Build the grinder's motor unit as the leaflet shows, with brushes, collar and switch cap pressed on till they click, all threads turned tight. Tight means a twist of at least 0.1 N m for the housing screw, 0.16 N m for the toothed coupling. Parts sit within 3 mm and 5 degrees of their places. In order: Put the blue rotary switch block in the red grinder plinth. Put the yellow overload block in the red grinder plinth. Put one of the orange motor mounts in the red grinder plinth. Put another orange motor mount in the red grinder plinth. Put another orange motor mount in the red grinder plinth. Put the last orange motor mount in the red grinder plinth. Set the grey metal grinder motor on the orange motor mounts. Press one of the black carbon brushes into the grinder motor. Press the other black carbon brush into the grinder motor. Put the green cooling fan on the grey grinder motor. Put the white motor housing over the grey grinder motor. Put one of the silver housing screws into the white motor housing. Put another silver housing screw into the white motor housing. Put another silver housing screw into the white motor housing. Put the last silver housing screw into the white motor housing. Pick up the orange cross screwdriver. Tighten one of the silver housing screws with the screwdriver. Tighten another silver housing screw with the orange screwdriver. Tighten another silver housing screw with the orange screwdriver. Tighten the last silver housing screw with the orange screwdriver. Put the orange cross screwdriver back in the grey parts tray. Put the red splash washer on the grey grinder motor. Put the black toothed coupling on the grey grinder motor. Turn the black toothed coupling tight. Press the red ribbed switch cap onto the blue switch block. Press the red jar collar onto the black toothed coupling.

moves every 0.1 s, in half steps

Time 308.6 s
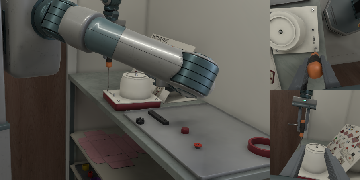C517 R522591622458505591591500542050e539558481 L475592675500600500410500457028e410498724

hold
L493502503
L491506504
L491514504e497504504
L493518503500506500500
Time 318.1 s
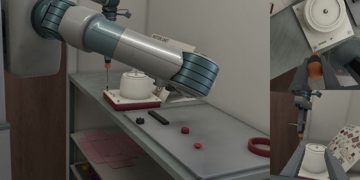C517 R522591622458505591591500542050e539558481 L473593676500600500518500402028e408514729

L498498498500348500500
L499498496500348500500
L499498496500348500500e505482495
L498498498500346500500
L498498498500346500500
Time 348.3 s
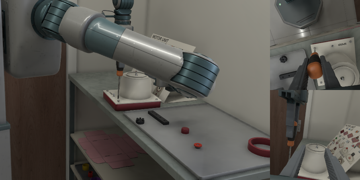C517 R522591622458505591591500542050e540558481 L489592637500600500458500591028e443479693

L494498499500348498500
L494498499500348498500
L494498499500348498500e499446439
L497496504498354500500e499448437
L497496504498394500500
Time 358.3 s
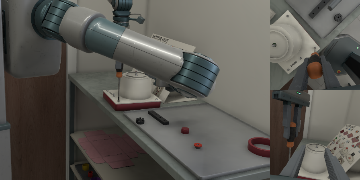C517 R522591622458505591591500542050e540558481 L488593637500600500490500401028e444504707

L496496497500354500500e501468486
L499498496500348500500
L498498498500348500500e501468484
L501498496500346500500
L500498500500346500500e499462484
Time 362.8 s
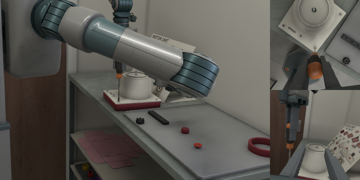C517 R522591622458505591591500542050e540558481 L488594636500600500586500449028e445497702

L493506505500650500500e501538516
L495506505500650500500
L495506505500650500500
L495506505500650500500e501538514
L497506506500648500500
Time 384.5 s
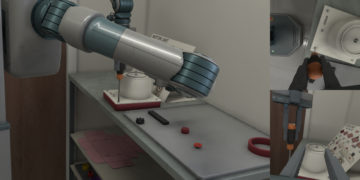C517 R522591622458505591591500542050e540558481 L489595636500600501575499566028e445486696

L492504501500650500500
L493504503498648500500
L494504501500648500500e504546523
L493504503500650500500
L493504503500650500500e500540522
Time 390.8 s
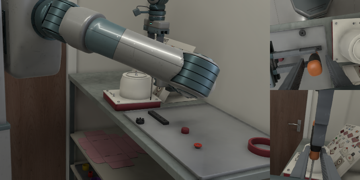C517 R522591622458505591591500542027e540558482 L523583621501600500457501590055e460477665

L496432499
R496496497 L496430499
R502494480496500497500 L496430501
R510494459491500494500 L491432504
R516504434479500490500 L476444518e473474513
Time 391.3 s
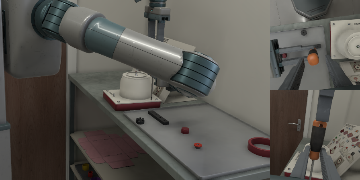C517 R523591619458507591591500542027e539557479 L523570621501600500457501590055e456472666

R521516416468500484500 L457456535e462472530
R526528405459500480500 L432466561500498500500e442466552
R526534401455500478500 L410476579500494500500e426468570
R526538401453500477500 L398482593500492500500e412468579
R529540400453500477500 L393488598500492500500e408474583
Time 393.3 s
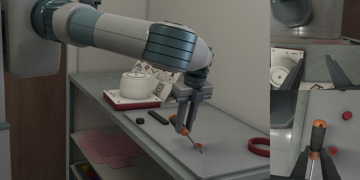C517 R547623540493599516590499543027e520537453 L449565691501600500442501582055e370486724

R523550421466500484500 L424526569
R514538446477500490500 L449522544
L474512522500498500500
L488504508
hold
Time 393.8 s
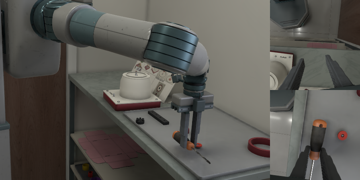C517 R550630529500600500590499543027e520537453 L439569700501600500441501580055e358496727

hold
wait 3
L500498500
hold
hold
hold
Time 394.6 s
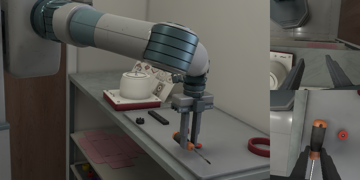C517 R550630529500600500590500543027e521537453 L439569700501600500440501580055e358496727

L498500500
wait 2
R498512498
R498528498
R498540498
R498540500500500500519
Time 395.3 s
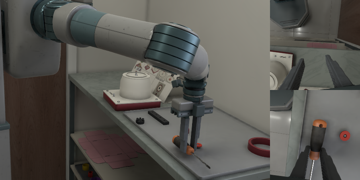C517 R550635529500600500590500543030e521538454 L439569700501600500440501580055e358496727

R498528500
hold
hold
hold
hold
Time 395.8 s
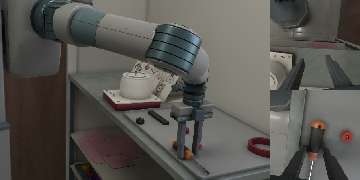C517 R550637529500600500590500543046e522538455 L439569700501600500440501580055e358496727

R498484500
R498466500
R498448500
R500440502500498500494
R507444516
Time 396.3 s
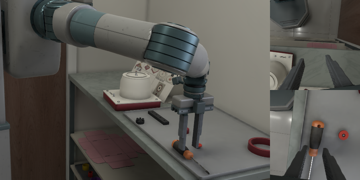C517 R550630529500600500590500543040e521538453 L439569700501600500440501580055e358496727

R518458534
R535480563500498500500e560482560
R549500586500496500500e580480586
R552516593e582482598
R547522586500496500500e572490597
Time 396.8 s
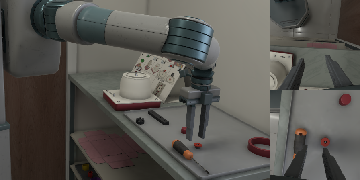C517 R558628543500600500589500545040e531535464 L439569700501600500440501580055e358495727

R532518559
hold
hold
hold
hold
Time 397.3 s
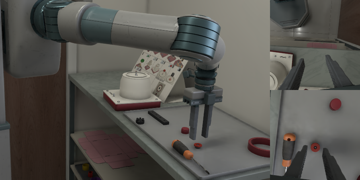C517 R561630548500600500589500546040e537534472 L439569700501600500440501580055e358496727

hold
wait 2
R498498500
R500498498
hold
hold
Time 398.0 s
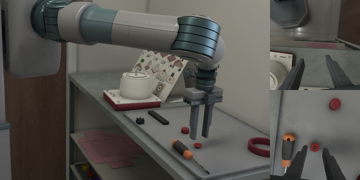C517 R561630548500600500589500546040e537534472 L439569700501600500440501580055e358496727

R498498500
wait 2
R498514500
R498528500
R498540500
R498538500
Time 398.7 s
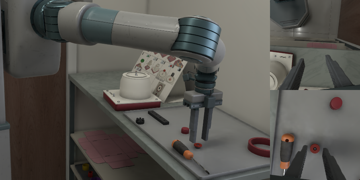C517 R561634548500600500589500546040e537535473 L439569700501600500440501580055e358496727

R498528500
hold
hold
R498500498500500500483
hold
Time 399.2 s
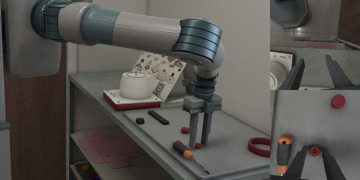C517 R561637548500600500589500546038e538536474 L439569700501600500440501580055e358496727

hold
R498498500
hold
R498498500500500500496
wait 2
R498480500
R495460503
R488440522
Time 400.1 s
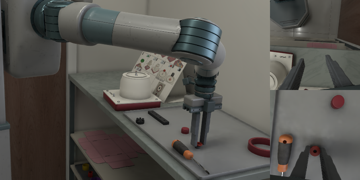C517 R561635548500600500589500546027e537536473 L439569700501600500440501580055e358496727

R478432545e514476523
R464430575e530470548
R452432597e540468570
R443438614e548470592 L498500500
R439444621e550470607
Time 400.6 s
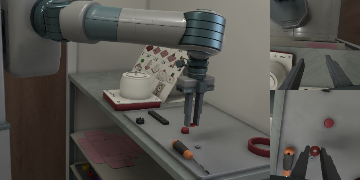C517 R555623562500600500589500546027e543531482 L439569700501600500440501580055e358496727

R437448623e548468617
R438452625e544466624
R436456625
R436458627
R436460629
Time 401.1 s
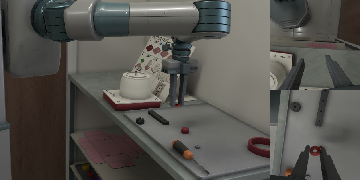C517 R543613587500600499589500546027e551524506 L439569700501600500440501580055e358496727

R436462629
R436464629e512476645
R436466629e504472645
R436466629
R436468629502500498500
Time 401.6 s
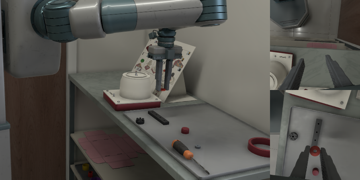C517 R531607613500600499589501546027e554519534 L439569700501600500440501580055e358496727

R436468629
R436470629
R436474629e468488639
R436476629e461488637
R435478630e452490638
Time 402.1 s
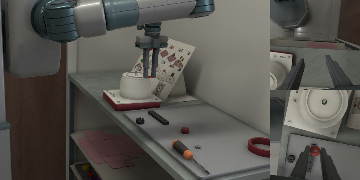C517 R519601639500600499589500546027e549516562 L439569700501600500440501580055e358496727

R436484627
R443492612
R453502591
R469504557
R485504528
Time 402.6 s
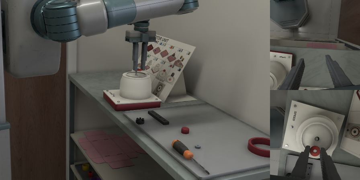C517 R509600660500600499589500546027e540516583 L439569701501600500440501580055e358496727

hold
R498500500
hold
hold
hold
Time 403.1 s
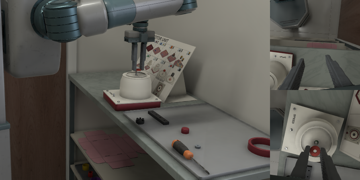C517 R508600662500600500589500546027e540517584 L439569700501600500440501580055e358496727

R498500502
R495500505
R494500509
R494500511
R494502511
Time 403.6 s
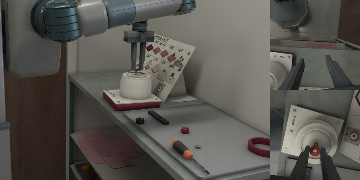C517 R508601663500600500589500546027e539517586 L439569700501600500440501580055e358496727

R494502511
R492504509
R495506505
R496510501500500502500
R498512500
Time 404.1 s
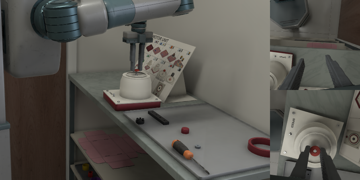C517 R507602665500600500589500546027e538518588 L439569700501600500440501580055e358496727

R500514498
R500514498
R499514496
R499514496
R499514496
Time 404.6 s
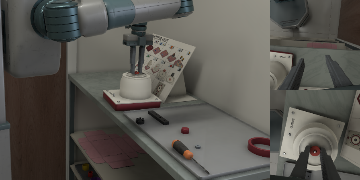C517 R506605665500600499589501546027e538520588 L439569700501600500440501580055e358496727

R498512498
R500508498
R498504498500500500510
R498500498500500500509
hold
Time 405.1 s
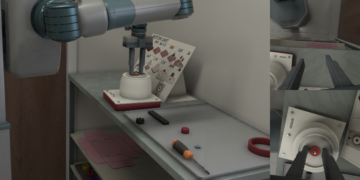C517 R507607665500600499589501546036e538522589 L439569700501600500440501580055e358496727

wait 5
R501498496
R501498494
hold
hold
hold
hold
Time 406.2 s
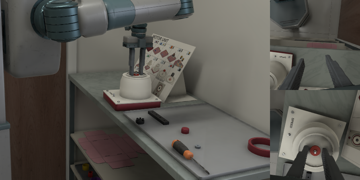C517 R507607665500600499589501546036e538522588 L439569700501600500440501580055e358496727

R499480494
R500464490502498500500
R501452472502488500500
R503454450500476500500
R505466428500464500500
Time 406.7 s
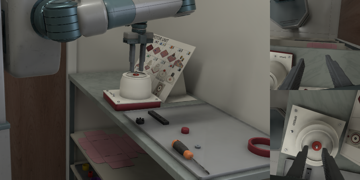C517 R507601662500600500586500551036e540518585 L439569700501600500440501580055e358496727

R508478414500458500500e530480434
R509490408500454500500e534490427
R507498406500452500500e532494427
R507506406500450500500
R507512406500450500512
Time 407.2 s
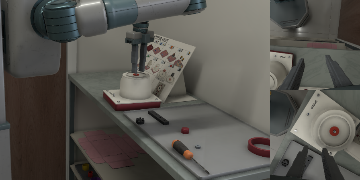C517 R508599645500600500567500574036e546515570 L439569700501600500440501580055e358496727

R507516406498450500500
R507520408498450500500
R507524408498450500500
R506528410500450500500
R506532412500450500500
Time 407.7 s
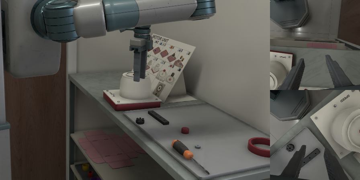C517 R510604628500600500538500593048e551519555 L439569700501600500440501580055e358496727

R506536414500450500500
R507540416500450500500
R507544416498452500500e513526431
R507550420498452500500e510528437
R506556424500450500500e508530436
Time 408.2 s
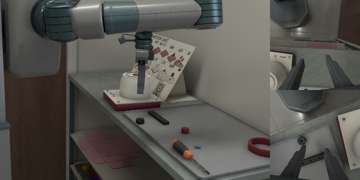C517 R511612611501600500505500600048e554524541 L439569700501600500440501580055e358496727

R504564432500450500500
R505568442500452500500
R502572454500458500500
R502570468500468500500
R499550482500478500500
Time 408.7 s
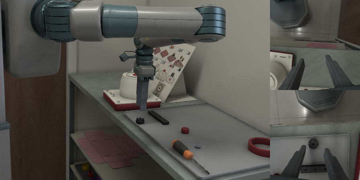C517 R512625601500600501474499597048e555532532 L439569700501600500440501580055e358496727

R500528490
R499510496
hold
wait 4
R498498500
hold
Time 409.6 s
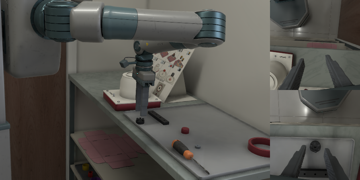C517 R512629600500600501469499595048e555535531 L439569700501600500440501580055e358496727

hold
R500500500
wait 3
R498518498
R498538498498500500500
R498552498
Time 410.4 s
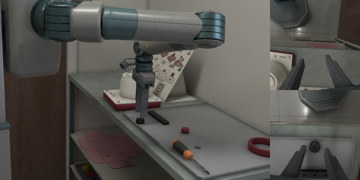C517 R512631600500600500469500595048e555536532 L439569700501600500440501580055e358496727

R498554498
R498538498
R499522496
hold
R498502498500500500480
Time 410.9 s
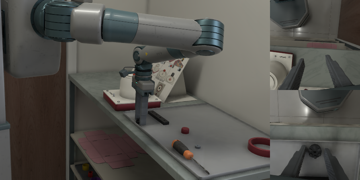C517 R512639600500600500469500595048e555541533 L439569700501600500440501580055e358496727

hold
hold
hold
hold
R498498498502500500495
hold
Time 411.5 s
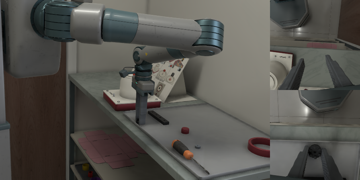C517 R512639600500600500469500595032e555541533 L439569700501600500440501580055e358496727

hold
hold
R500474502e501474506
R499446508500496500500e500460510
R497414526500482500500e500436524 Le504498501
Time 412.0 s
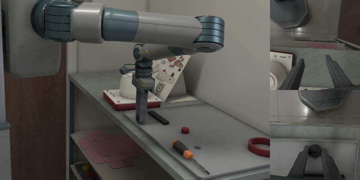C517 R512634601500600500468500595032e555539533 L439569700501600500440501580055e358496727

R495396548500468500500
R495390572498456500500
R494394590498450500500
R491402604500448500500
R490410612500446500500
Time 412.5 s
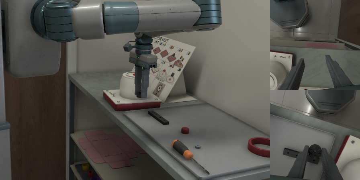C517 R511614617500600499441501581032e554525545 L439569700501600500440501580055e358496727

R489420618502448500500
R490426622502448500500e468458606
R489434626502448500500
R490438630502448500500
R490446634500446500500
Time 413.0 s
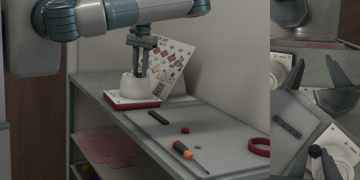C517 R510601642500600499417500555032e548517565 L439569700501600500440501580055e358496727

R489454636502448498500
R490470632502448498500
R489486624502452498500
R492508598502462498500
R495524570502474498500
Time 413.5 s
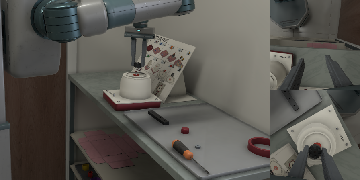C517 R508597666500600499403500526032e539518586 L439569701501600500440501580055e358496727

R497524538
R499516516
hold
hold
hold
hold
